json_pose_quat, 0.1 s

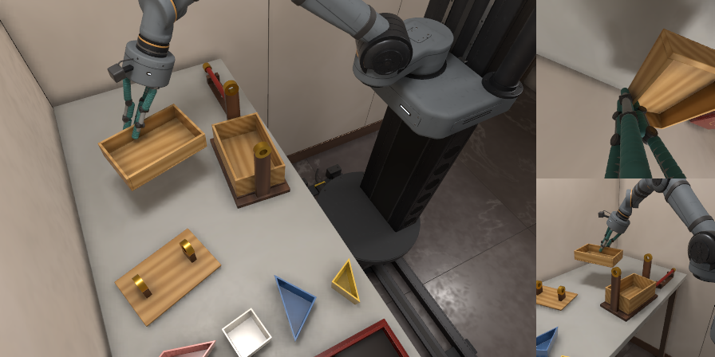R 755 -139 172, 48 12 -87, -85 29 -43, 12. Base. Camera 753 561 838, -27 -53 -81, -90 45 1
{"arm": {"position": [0.755, -0.139, 0.172], "rotation": [0.234, -0.585, 0.770, -0.099], "gripper": 0.012}, "base": [0.000, 0.000, 0.000]}

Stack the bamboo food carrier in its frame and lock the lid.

{"arm": {"position": [0.735, -0.126, 0.222], "rotation": [0.242, -0.640, 0.725, -0.076], "gripper": 0.000}}
